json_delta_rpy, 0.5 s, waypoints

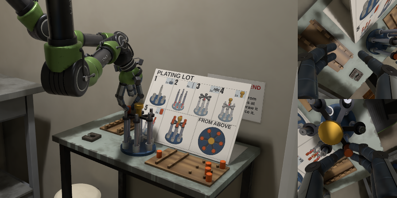R 474 -118 1000, -7 1 -100, -90 43 6, 9, tips 0 -14 145, 12 12 146, -12 12 146. L 610 -17 1009, 3 -34 -94, -75 -63 20, 44, tips 0 31 145, 12 -30 147, -12 -30 147. Camera -467 -916 1389, 77 58 -28, 61 -80 3

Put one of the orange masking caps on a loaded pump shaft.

{"right": {"position": {"x": 0.0, "y": 0.4, "z": 2.1}, "grip": 0.11, "thumb": {"thumb_x": 0.0, "thumb_y": -3.2, "thumb_z": 0.2}, "index": {"index_x": 0.0, "index_y": 3.1, "index_z": 0.2}, "middle": {"middle_x": 0.0, "middle_y": 3.5, "middle_z": 0.2}}, "left": {"position": {"x": -0.2, "y": -0.1, "z": 0.1}, "rotation": {"roll": 0.1, "pitch": 0.0, "yaw": -0.1}, "thumb": {"thumb_x": 0.0, "thumb_y": -0.4, "thumb_z": -0.2}, "index": {"index_x": 0.0, "index_y": 0.3, "index_z": -0.1}, "middle": {"middle_x": 0.0, "middle_y": 0.0, "middle_z": 0.2}}}
